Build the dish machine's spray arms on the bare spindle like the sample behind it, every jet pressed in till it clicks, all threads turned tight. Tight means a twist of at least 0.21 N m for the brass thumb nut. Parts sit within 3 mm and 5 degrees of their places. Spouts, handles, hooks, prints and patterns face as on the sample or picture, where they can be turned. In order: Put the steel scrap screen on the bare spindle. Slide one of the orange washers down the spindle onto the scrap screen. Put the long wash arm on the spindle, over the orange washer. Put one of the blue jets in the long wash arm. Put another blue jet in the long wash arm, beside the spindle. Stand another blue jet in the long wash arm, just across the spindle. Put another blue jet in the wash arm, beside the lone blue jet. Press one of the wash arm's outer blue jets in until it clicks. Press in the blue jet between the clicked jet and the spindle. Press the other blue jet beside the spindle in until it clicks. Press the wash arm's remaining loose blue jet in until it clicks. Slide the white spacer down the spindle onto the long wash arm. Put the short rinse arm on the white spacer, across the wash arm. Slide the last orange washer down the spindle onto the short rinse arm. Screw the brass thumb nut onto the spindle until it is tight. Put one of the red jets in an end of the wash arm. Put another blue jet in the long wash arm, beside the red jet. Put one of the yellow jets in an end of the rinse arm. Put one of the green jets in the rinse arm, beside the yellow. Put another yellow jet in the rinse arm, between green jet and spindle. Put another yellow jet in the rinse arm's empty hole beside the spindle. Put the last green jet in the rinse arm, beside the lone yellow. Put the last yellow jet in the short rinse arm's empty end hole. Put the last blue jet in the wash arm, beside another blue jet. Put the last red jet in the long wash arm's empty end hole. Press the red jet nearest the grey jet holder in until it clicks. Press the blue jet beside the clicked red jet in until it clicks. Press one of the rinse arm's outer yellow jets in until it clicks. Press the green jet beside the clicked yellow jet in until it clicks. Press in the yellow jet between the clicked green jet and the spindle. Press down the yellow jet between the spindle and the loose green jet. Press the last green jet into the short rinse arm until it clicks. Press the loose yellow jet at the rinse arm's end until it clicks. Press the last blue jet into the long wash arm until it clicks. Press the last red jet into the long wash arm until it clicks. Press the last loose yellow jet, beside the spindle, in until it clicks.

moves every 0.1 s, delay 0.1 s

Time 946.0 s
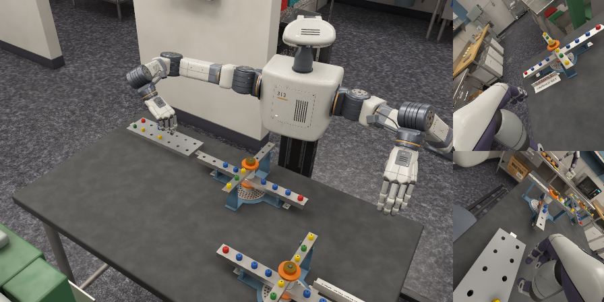C538 R448725571501600498580498440016t516525624i515569626m507543574r490540566l479539559e446699658 L613692451500600500541500591096t515512623i521394624m504394625r487393622l472396602e678692511

R480528518
R491523508e504505506
Re502504502
hold
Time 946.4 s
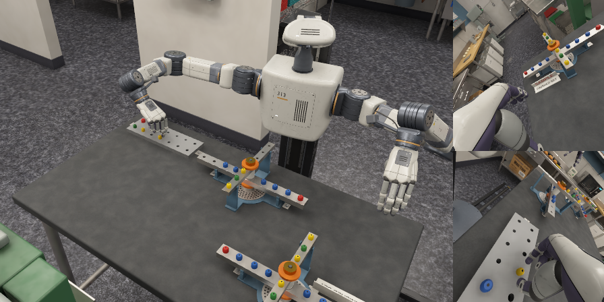C538 R439735580501600499580499440016t516525624i515569626m507543574r490540566l479539559e448701664 L613692451500600500541500591096t515512623i521394624m504394625r487393622l472396602e678692511

hold
hold
R502505499500501500500t499504500i500494500
R503509499500501499500
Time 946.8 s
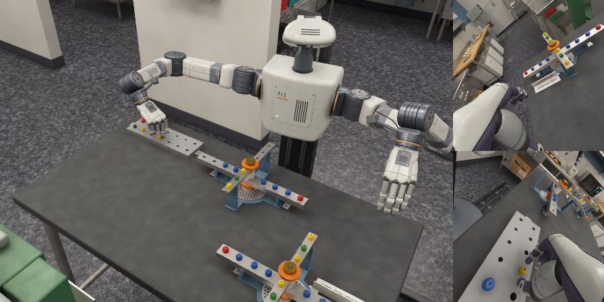C538 R439735580501600499580499440016t516525624i515569626m507543574r490540566l479539559e449702665 L613692451500600500541500591096t515512623i521394624m504394625r487393622l472396602e678692511

R503509499i500494500
Rt500504500i501494500
Ri500494500
R500502500t501505500i501494500
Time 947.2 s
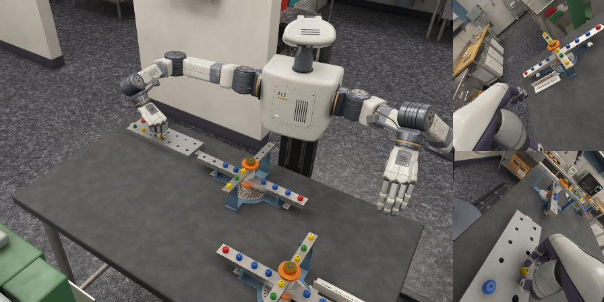C538 R440737579501600499579498439010t515528624i515562626m507543574r490540566l479539559e449702665 L613692451500600500541500591096t515512623i521394624m504394625r487393622l472396602e678692511

Rt500505500i500494500
Rt500505500i500498499
Rt500504499i501494498
Rt501509497i502489496m500500497r500500497l500501498
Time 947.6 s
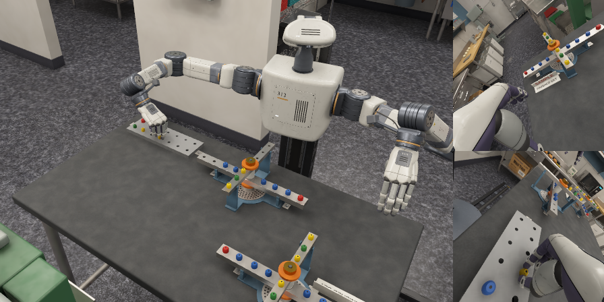C538 R440737579501600499579498439005t515531625i516558627m507543574r490540566l479539559e449702665 L613692451500600500541500591096t515512623i521394624m504394625r487393622l472396602e678692511

Rt502513496i503485495l501500497
Rt501511497i502488496m500500497r500500497l501501497
R499500500t501509497i501489496m500500497r500500497l501501498
R499499500i501491497m500500497r500500497l501500498
